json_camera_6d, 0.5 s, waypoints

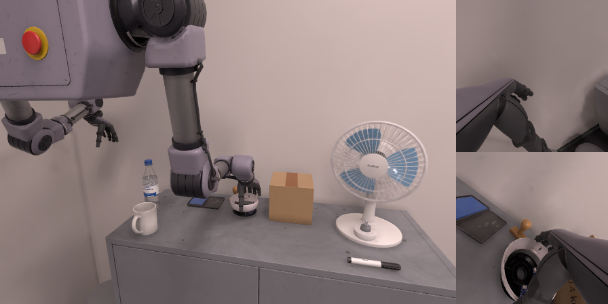R 67 205 1051, 1 96 28, 25 -28 93, 96, tips 16 -14 121, 27 116 118, 5 111 124, -16 105 121, -39 100 104. L -578 -47 1229, 2 97 25, -25 25 -94, 96, tips 15 12 123, 26 -105 124, 5 -106 125, -16 -106 122, -40 -102 103. Base. Camera 516, -2 -97 -25
{"right": {"position": [0.067, 0.205, 1.051], "rotation": [-0.967, -0.066, 0.245, 0.254, -0.275, 0.927], "gripper": 0.096, "thumb": [0.016, -0.014, 0.121], "index": [0.027, 0.116, 0.118], "middle": [0.005, 0.111, 0.124], "ring": [-0.016, 0.105, 0.121], "little": [-0.039, 0.100, 0.104]}, "left": {"position": [-0.578, -0.047, 1.229], "rotation": [0.968, 0.045, -0.248, -0.252, 0.248, -0.935], "gripper": 0.096, "thumb": [0.015, 0.012, 0.123], "index": [0.026, -0.105, 0.124], "middle": [0.005, -0.106, 0.125], "ring": [-0.016, -0.106, 0.122], "little": [-0.040, -0.102, 0.103]}, "base": [0.000, 0.000, 0.000]}

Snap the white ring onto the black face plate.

{"right": {"position": [0.067, 0.217, 1.053], "rotation": [-0.967, -0.097, 0.237, 0.255, -0.262, 0.931], "gripper": 0.096, "thumb": [0.013, -0.002, 0.123], "index": [0.029, 0.103, 0.123], "middle": [0.004, 0.097, 0.126], "ring": [-0.015, 0.099, 0.123], "little": [-0.040, 0.101, 0.104]}, "left": {"position": [-0.579, -0.047, 1.229], "rotation": [0.968, 0.045, -0.248, -0.252, 0.248, -0.935], "gripper": 0.096, "thumb": [0.015, 0.012, 0.123], "index": [0.026, -0.105, 0.124], "middle": [0.005, -0.106, 0.125], "ring": [-0.016, -0.106, 0.122], "little": [-0.040, -0.102, 0.103]}, "base": [0.000, 0.000, 0.000]}
